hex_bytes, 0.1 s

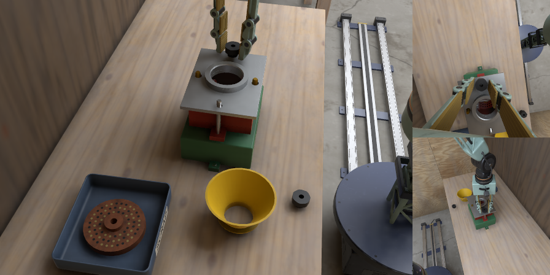R 65 544 824, 0 100 0, 87 0 -50, 44. Camera 1555, 1 72 70, 100 -1 0

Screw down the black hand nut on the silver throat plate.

80080080080080161BBF4
